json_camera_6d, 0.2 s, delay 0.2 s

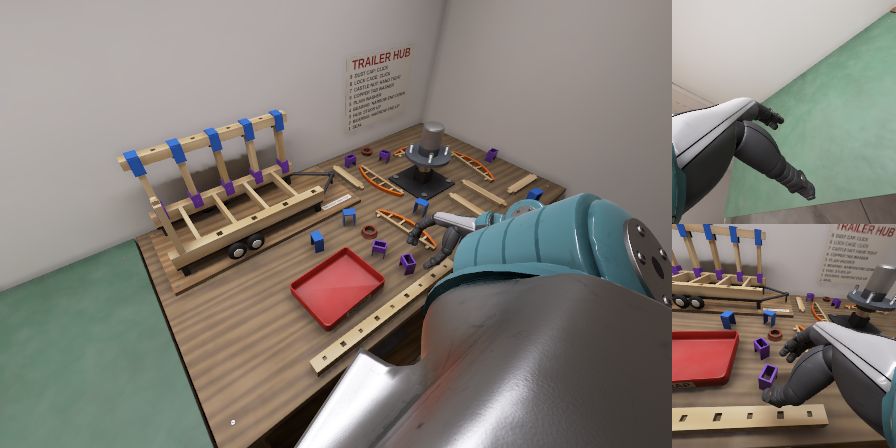R 187 61 662, -55 70 45, -26 -66 70, 58, tips 15 11 124, 21 83 126, 4 83 125. L -563 332 117, 0 73 69, 81 40 -42, 96, tips 15 12 123, 21 -106 124, 4 -106 125. Base. Head -54 44. Camera 564, 0 -72 -69
{"right": {"position": [0.187, 0.061, 0.662], "rotation": [-0.789, -0.267, -0.553, -0.264, -0.665, 0.699], "gripper": 0.058, "thumb": [0.015, 0.011, 0.124], "index": [0.021, 0.083, 0.126], "middle": [0.004, 0.083, 0.125]}, "left": {"position": [-0.563, 0.332, 0.117], "rotation": [0.582, -0.560, 0.590, 0.813, 0.400, -0.422], "gripper": 0.096, "thumb": [0.015, 0.012, 0.123], "index": [0.021, -0.106, 0.124], "middle": [0.004, -0.106, 0.125]}, "base": [0.000, 0.000, 0.000], "head": [-0.949, 0.760]}

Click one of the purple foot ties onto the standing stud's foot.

{"right": {"position": [0.185, 0.065, 0.667], "rotation": [-0.790, -0.267, -0.552, -0.265, -0.664, 0.700], "gripper": 0.055, "thumb": [0.015, 0.014, 0.124], "index": [0.021, 0.081, 0.126], "middle": [0.004, 0.081, 0.125]}, "left": {"position": [-0.563, 0.332, 0.117], "rotation": [0.582, -0.560, 0.590, 0.813, 0.400, -0.422], "gripper": 0.096, "thumb": [0.015, 0.012, 0.123], "index": [0.021, -0.106, 0.124], "middle": [0.004, -0.106, 0.125]}, "base": [0.000, 0.000, 0.000], "head": [-0.949, 0.760]}
